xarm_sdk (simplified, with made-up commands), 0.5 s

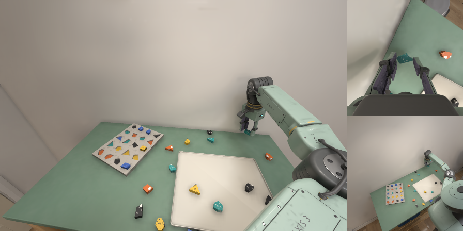R 800 -317 72, 8 -15 -99, -89 -46 0, 41. Base. Camera 245 10 492, 84 10 -54, 11 -99 0
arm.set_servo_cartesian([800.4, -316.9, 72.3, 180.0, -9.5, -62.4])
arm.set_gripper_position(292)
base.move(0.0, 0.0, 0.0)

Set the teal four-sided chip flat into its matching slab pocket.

arm.set_servo_cartesian([782.2, -191.1, 72.5, 179.8, -9.0, -77.7])
arm.set_gripper_position(251)
base.move(-0.1, -0.1, 0.0)
